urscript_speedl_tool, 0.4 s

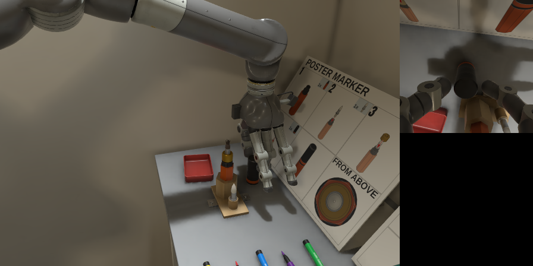R 128 443 650, 0 100 0, 34 0 -94, 41, tips 0 -33 175, 30 115 165, 0 31 178, -30 115 165. Camera 519, -1 50 87, 100 2 0

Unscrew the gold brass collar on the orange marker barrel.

speedl(in_tool([-0.056, 0.015, -0.204, -0.01, 0.01, 1.37]), a=5)
rq_move(203)
set_thumb([0.000, 0.007, 0.000])
set_index([0.000, 0.009, -0.010])
set_middle([0.000, -0.006, 0.000])
set_ring([0.000, 0.009, -0.010])
